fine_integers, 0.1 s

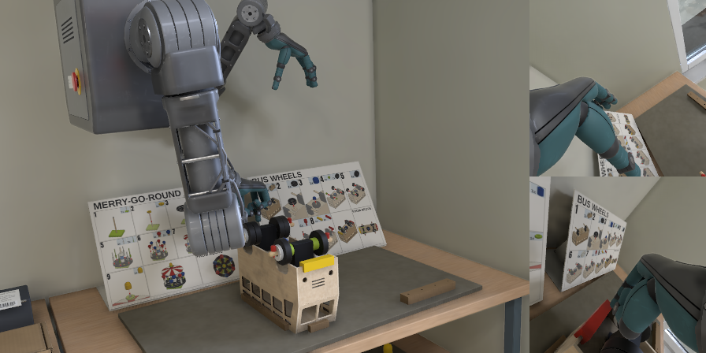R 352 170 212, 31 1 -95, 88 37 29, 0, tips 21 44 80, 17 48 124, 6 44 74, -10 41 66. L 494 189 551, 0 0 -100, -100 0 0, 96, tips 15 12 123, 21 -106 124, 4 -106 125, -13 -107 122. Base. Camera -234 -1073 589, 43 88 -19, 89 -45 -6
35214,17050,21221,16145,23849,2705,0,2113,4407,8038,1732,4774,12422,629,4380,7431,-1039,4060,6572,49444,18946,55115,22210,-22202,-15,9600,1508,1198,12309,2108,-10566,12423,399,-10620,12530,-1253,-10690,12154,0,0,0

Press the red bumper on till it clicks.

39850,15005,23560,16145,23843,2672,0,2095,4457,8055,1729,4741,12428,638,4399,7417,-1037,4061,6563,49551,18965,55201,22222,-22202,-6,9600,1508,1198,12309,2108,-10566,12423,399,-10620,12530,-1253,-10690,12154,15,3,0
